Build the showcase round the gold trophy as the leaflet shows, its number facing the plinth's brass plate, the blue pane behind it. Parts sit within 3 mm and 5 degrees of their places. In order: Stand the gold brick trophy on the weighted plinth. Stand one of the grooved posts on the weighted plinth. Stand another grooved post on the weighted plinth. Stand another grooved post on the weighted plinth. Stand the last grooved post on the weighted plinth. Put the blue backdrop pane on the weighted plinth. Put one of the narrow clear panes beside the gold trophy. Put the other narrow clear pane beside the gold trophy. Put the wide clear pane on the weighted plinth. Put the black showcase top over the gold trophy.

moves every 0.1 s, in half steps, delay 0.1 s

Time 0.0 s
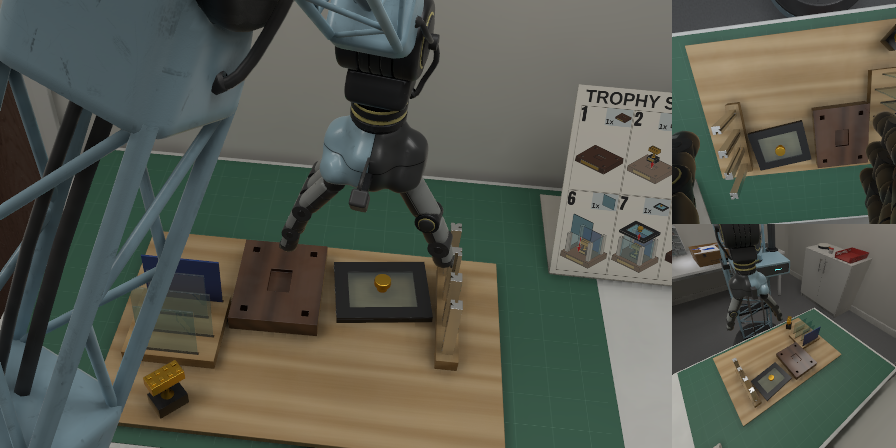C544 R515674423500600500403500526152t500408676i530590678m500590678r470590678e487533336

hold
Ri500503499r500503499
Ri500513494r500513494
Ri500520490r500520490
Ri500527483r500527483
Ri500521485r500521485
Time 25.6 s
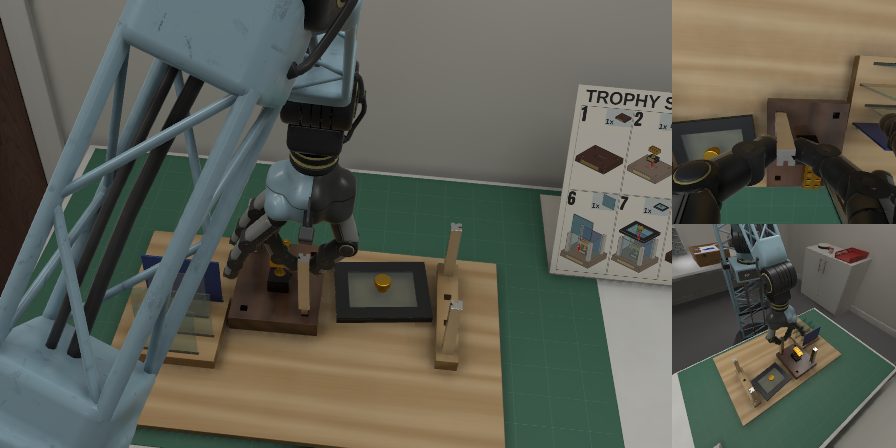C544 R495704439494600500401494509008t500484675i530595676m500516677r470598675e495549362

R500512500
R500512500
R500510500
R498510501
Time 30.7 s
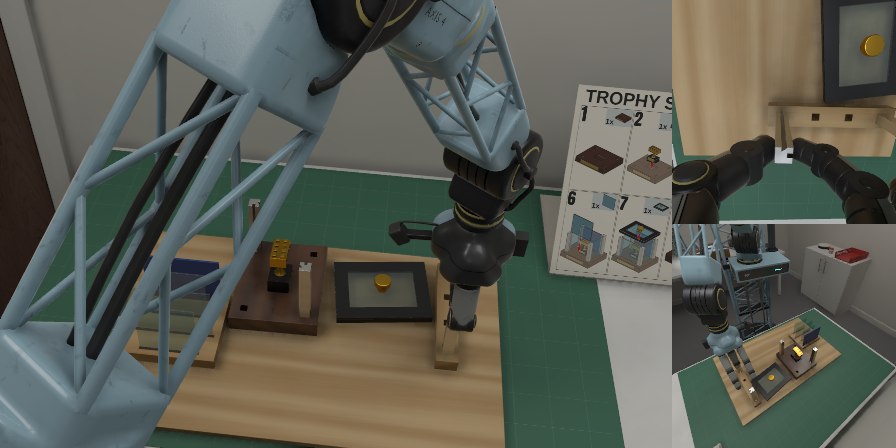C544 R546710426500600505511495599009t500482675i530614666m500514678r470612666e501553363

R495450504500494500500i500492505r500492505
R485436512500488500500i500493504r500492505
R466444534500468500500i500492504r500492505
R442466556500444500500r500492504
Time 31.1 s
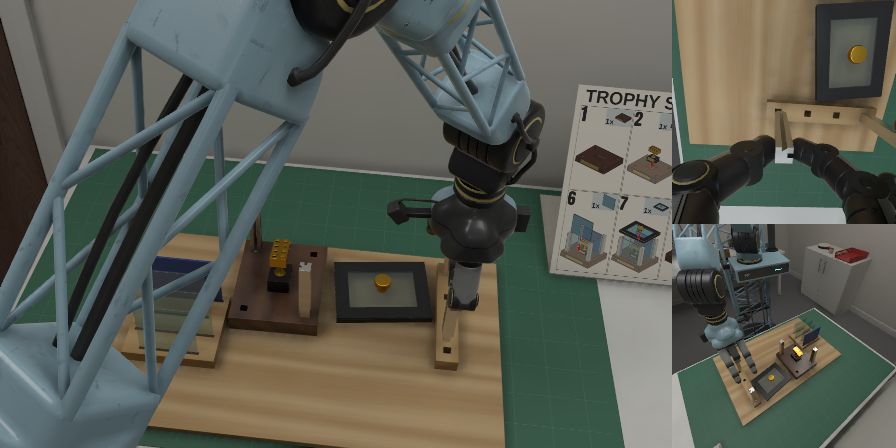C544 R545699428500600505504495600009t500482675i530604672m500514678r470602673e497548359

R423488574498426501500i500494503
R411496582498416501500i500494503
R406500586500412500500r500498501
R409500587500412500500
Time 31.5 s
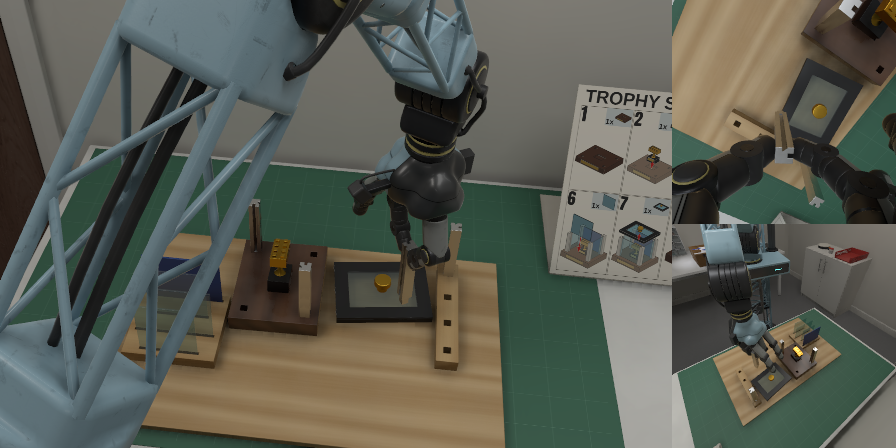C544 R528697443497600504452496588009t500482675i530596676m500514678r470596676e495548361

R408500586501414502500
R408500586501414502500
R413506582501418502500
R421512574500426500500
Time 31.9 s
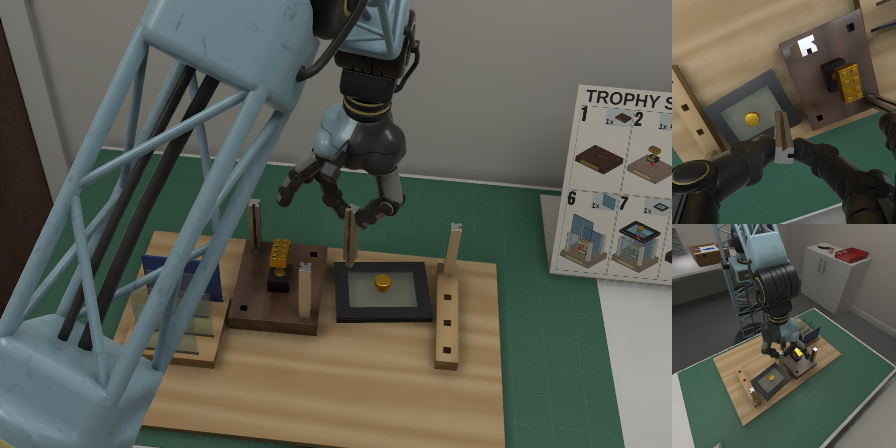C544 R509697460495600501410495543009t500482675i530595676m500514678r470595676e496554369

R444524555500446500500
R463530533503466501500
R486524514503486501500
hold
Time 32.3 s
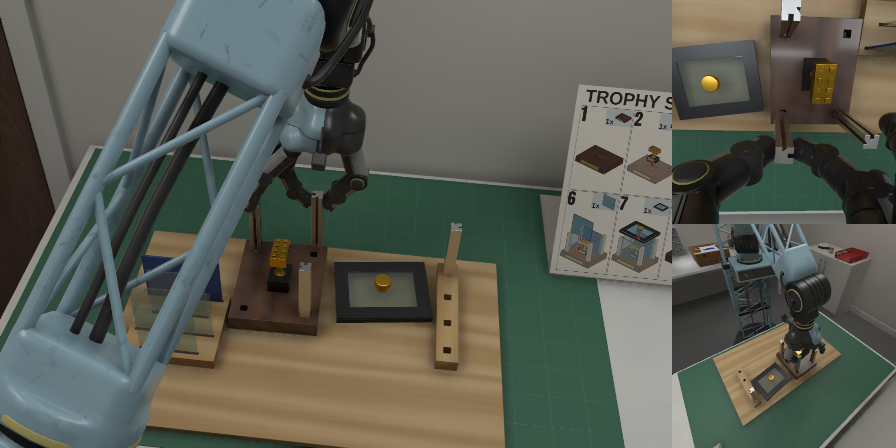C544 R498702470495600499401495509009t500482675i530595676m500514678r470595676e497561378

hold
hold
hold
hold
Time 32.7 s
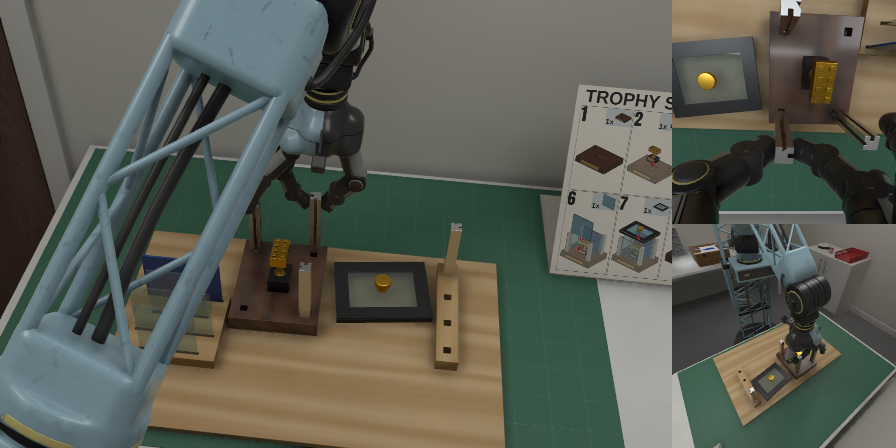C544 R498702470495600500401495509009t500482675i530595676m500514678r470595676e497562378

R497504499
R497508499
R498512501
R498510501
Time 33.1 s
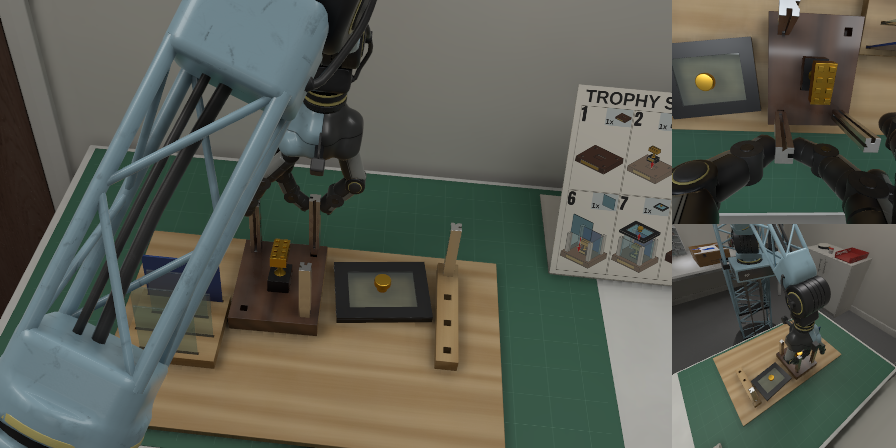C544 R498703470495600500401495509009t500482675i530595676m500514678r470595676e497562379

R500510500
R500510500
R500512500
R500512500
